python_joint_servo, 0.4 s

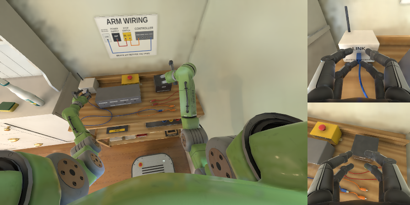R joints 3 -19 73 71 43 -101 107, 617 -170 216, 65 17 -74, 26 -97 0, 27, tips 19 -21 146, 18 22 147, -18 22 147, -18 -21 147. L joints 36 16 15 54 78 -43 25, 698 476 66, 95 1 -31, -1 -100 -4, 28, tips 18 23 147, 18 -22 147, -18 -10 148, -18 10 147. Torso joints 706. Base. Camera 102 -9 739, 53 -8 -85, -14 -99 0
right.servo_j([0.044, -0.338, 1.269, 1.239, 0.749, -1.760, 1.866])
right.gripper.move(0.027)
right.move_thumb(0.019, -0.021, 0.146)
right.move_index(0.018, 0.022, 0.147)
right.move_middle(-0.018, 0.022, 0.147)
right.move_ring(-0.018, -0.021, 0.147)
left.servo_j([0.633, 0.285, 0.267, 0.936, 1.361, -0.759, 0.433])
left.gripper.move(0.028)
left.move_thumb(0.018, 0.023, 0.147)
left.move_index(0.018, -0.022, 0.147)
left.move_middle(-0.018, -0.010, 0.148)
left.move_ring(-0.018, 0.010, 0.147)
torso.move(0.706)
base.move(0.000, 0.000, 0.000)

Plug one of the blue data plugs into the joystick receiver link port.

right.servo_j([0.024, -0.357, 1.288, 1.234, 0.754, -1.854, 1.792])
right.gripper.move(0.012)
right.move_thumb(0.019, -0.017, 0.145)
right.move_index(0.018, 0.014, 0.145)
right.move_middle(-0.018, 0.015, 0.145)
right.move_ring(-0.018, -0.014, 0.145)
left.servo_j([0.634, 0.275, 0.277, 0.944, 1.351, -0.765, 0.448])
left.gripper.move(0.029)
left.move_middle(-0.018, -0.026, 0.146)
left.move_ring(-0.018, 0.028, 0.146)
